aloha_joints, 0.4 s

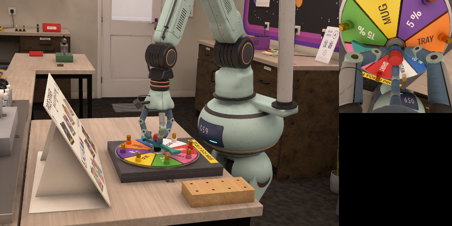R joints -17 24 122 -5 27 129, 376 124 91, 0 0 -100, -30 -95 0, 40, tips 0 -28 146, 24 14 147, -25 14 147. Torso joints 283. Base. Camera 1046 1192 500, -54 -80 -26, -84 54 5
[-0.303, 0.415, 2.125, -0.081, 0.477, 2.248, 0.28, 0.000, -0.028, 0.146, 0.024, 0.014, 0.147, -0.025, 0.014, 0.147, 0.283, 0.000, 0.000, 0.000]

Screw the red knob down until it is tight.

[-0.303, 0.415, 2.124, -0.079, 0.479, 1.447, 0.28, 0.000, -0.028, 0.146, 0.025, 0.014, 0.147, -0.024, 0.014, 0.147, 0.283, 0.000, 0.000, 0.000]
